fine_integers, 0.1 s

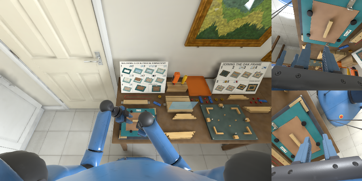R 314 -45 167, 1 -1 -100, -94 34 -1, 31. L 396 42 174, 0 -55 -84, 100 0 0, 31. Base. Head 0 55. Camera 97 9 936, 58 -1 -82, 0 -100 1
31393,-4468,16672,-17992,25734,-126,3066,39566,4174,17401,18898,18903,-5629,3142,0,0,0,-16,9587

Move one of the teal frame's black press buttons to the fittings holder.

31681,-4961,16529,-17990,25735,-6,3066,39893,3656,17276,18944,18964,-5622,3142,2631,-1943,-6,-36,9602
